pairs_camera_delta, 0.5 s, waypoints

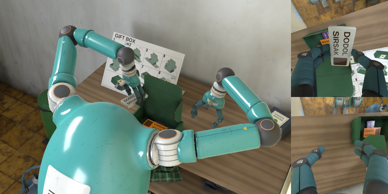R 251 96 1569, -25 75 62, -82 -50 28, 77, tips 0 -47 146, 12 46 147, -12 46 147. L -47 1 1635, 13 70 70, -65 -48 60, 51, tips 0 38 145, 12 -31 147, -12 -30 147. Base. Camera 2032, 0 -76 -65

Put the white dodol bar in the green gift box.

R: position x=+0 y=+0 z=+0 rotation rx=+0.1 ry=+0.0 rz=+0.0 grip=+1 thumb thumb_x=+0 thumb_y=-1 thumb_z=+0 index index_x=+0 index_y=+1 index_z=+0 middle middle_x=+0 middle_y=+0 middle_z=+0 | L: position x=+91 y=+80 z=+55 rotation rx=-0.3 ry=-13.2 rz=-11.2 grip=-15 thumb thumb_x=+0 thumb_y=-7 thumb_z=-1 index index_x=+0 index_y=+6 index_z=-1 middle middle_x=+0 middle_y=+7 middle_z=-1
